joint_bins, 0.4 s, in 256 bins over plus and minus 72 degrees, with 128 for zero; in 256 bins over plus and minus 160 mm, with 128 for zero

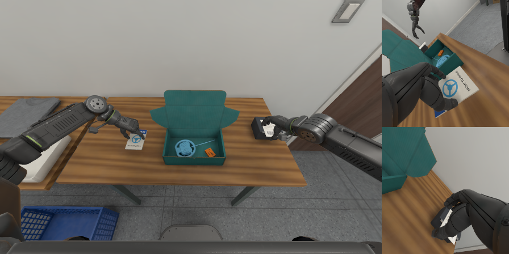R joints 23 76 -35 115 50 -44 33, 503 -337 164, 14 2 -99, 97 18 14, 60, tips 13 3 105, 18 75 105, 4 75 105, -10 76 102, -22 75 92. L joints 57 57 -66 85 110 -71 -75, 496 257 125, 0 -1 -100, 4 100 -1, 36, tips 14 -9 104, 14 -78 105, 5 -38 53, -8 -36 47, -18 -35 43. Torso joints 773. Base. Head 0 50. Camera 130 0 639, 64 0 -77, 0 -100 0

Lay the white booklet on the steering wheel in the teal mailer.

128 128 128 128 128 128 128 190 128 128 128 128 128 128 128 128 128 128 128 128 128 128 128 130 111 122 135 114 138 152 68 128 128 128 128 128 128 128 128 128 128 128 128 128 128 128 128 128 128 128 128 128
